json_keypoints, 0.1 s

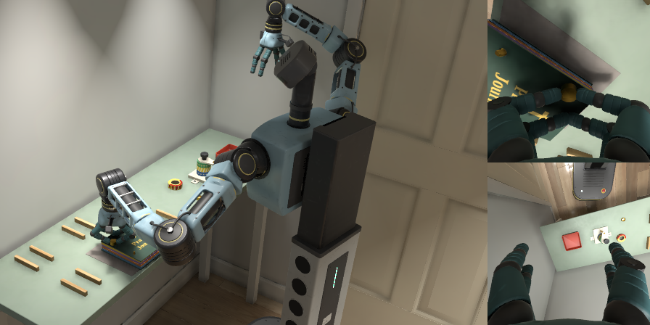R 406 -269 415, 0 0 -100, 0 100 0, 112, tips 19 -66 131, 19 66 131, -19 66 131, -19 -66 131. L 343 448 28, 6 -6 -100, 69 72 0, 14, tips 19 15 107, 19 -15 107, -19 -5 107, -19 4 107. Base. Camera -856 1266 1104, 58 -66 -48, -72 -69 8
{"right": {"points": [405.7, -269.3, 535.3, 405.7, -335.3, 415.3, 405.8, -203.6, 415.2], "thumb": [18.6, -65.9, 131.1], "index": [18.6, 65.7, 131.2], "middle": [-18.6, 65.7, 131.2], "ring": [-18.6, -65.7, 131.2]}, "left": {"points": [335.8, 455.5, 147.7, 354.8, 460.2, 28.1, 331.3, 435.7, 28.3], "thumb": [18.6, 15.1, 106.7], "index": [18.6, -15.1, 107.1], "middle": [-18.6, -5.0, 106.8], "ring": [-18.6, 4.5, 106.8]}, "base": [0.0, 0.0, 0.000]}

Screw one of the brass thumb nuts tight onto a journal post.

{"right": {"points": [406.0, -269.0, 535.3, 405.7, -335.0, 415.3, 405.9, -203.3, 415.2], "thumb": [18.6, -65.8, 131.2]}, "left": {"points": [334.2, 454.5, 147.1, 349.1, 451.9, 27.6, 333.3, 439.6, 27.6], "thumb": [18.6, 3.9, 98.3], "index": [18.6, 2.7, 93.2], "middle": [-18.6, 10.2, 92.0], "ring": [-18.6, -10.2, 92.1]}, "base": [0.0, 0.1, 0.000]}
